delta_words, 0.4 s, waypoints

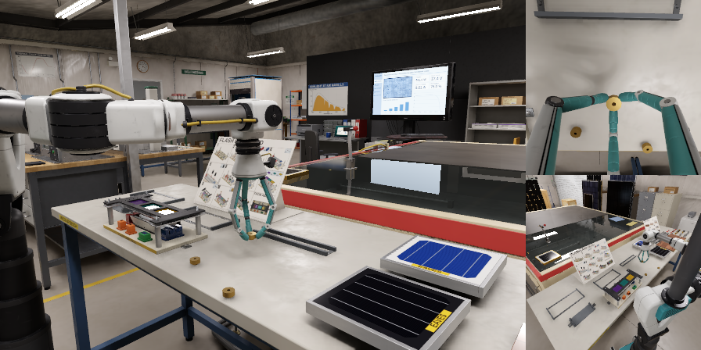R -35 304 854, 1 100 0, 29 0 -96, 20, tips 0 -16 198, 15 8 199, -15 9 199. Base. Camera 374, 0 18 98, 100 2 0

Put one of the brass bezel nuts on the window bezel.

R left 102 up 40 away 61 ccw 39 tipleft 1 close 15t500505499i491497497m509494497 B500500500
